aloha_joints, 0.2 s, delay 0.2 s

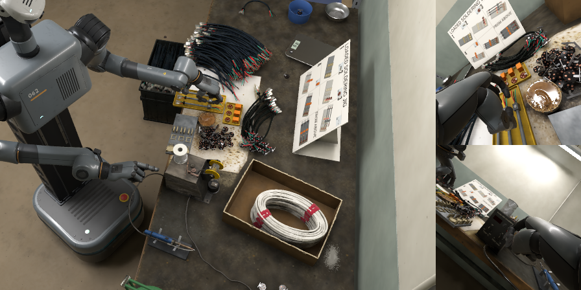R joints -25 10 -48 106 -32 -6 22, 392 84 813, 49 41 -77, 59 49 64, 0, tips 35 77 94, 29 106 123, 6 40 64, -13 37 60. L joints -28 13 21 118 8 -62 25, 332 527 792, 0 -1 -100, -75 -66 1, 10, tips 18 -27 107, 25 -63 108, 6 -44 75, -13 -40 67. Torso joints 677. Base. Camera 1079 -409 2322, -32 44 -84, 76 64 4
[-0.495, 0.221, 0.365, 2.061, 0.134, -1.084, 0.434, 0.10, 0.018, -0.027, 0.107, 0.025, -0.063, 0.108, 0.006, -0.044, 0.075, -0.013, -0.040, 0.067, -0.432, 0.174, -0.838, 1.852, -0.551, -0.098, 0.378, 0.00, 0.035, 0.077, 0.094, 0.029, 0.106, 0.123, 0.006, 0.040, 0.064, -0.013, 0.037, 0.060, 0.677, 0.000, 0.000, 0.000]

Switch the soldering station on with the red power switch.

[-0.495, 0.221, 0.365, 2.061, 0.133, -1.084, 0.435, 0.10, 0.017, -0.028, 0.107, 0.025, -0.064, 0.109, 0.006, -0.044, 0.075, -0.013, -0.040, 0.066, -0.417, 0.144, -0.833, 1.832, -0.552, -0.101, 0.374, 0.00, 0.035, 0.077, 0.095, 0.029, 0.111, 0.121, 0.006, 0.041, 0.065, -0.013, 0.037, 0.060, 0.677, 0.000, 0.000, 0.000]
